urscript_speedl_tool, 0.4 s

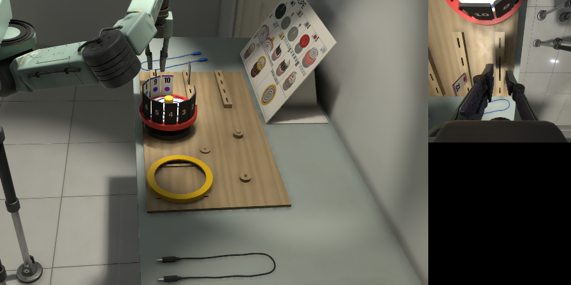R -106 707 1261, 0 100 0, -99 0 -14, 22. Base. Camera 826, 5 61 79, 100 -9 0

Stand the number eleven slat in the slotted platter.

speedl(in_tool([0.001, 0.000, 0.074, 0.01, -0.01, -0.01]), a=5)
rq_move(255)
set_base([0.000, 0.000, 0.000])
